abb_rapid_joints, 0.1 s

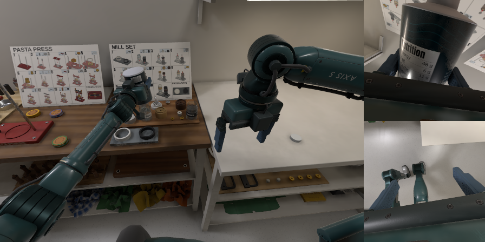R joints 98 64 -84 128 -79 98 -114, 343 -236 193, 0 0 -100, 0 -100 0, 110. L joints 53 1 -43 58 -24 -19 66, 754 -9 190, 94 -33 0, 33 93 -15, 79. Torso joints 336. Base. Camera 112 -22 494, 74 -20 -64, -26 -97 0
T_ROB_R: MoveAbsJ [98.3,63.8,-84.3,128.5,-78.8,98.0,-114.3], vmax, fine, tool0;
T_ROB_R: g_MoveTo 110.0;
T_ROB_L: MoveAbsJ [53.2,1.5,-43.4,58.1,-24.3,-18.5,66.3], vmax, fine, tool0;
T_ROB_L: g_MoveTo 79.3;
Set_torso [335.8];
Set_base [0.0,0.0,0.0];

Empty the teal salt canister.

T_ROB_L: MoveAbsJ [52.3,1.5,-39.7,57.3,-20.8,-15.9,69.6], vmax, fine, tool0;
T_ROB_L: g_MoveTo 69.4;
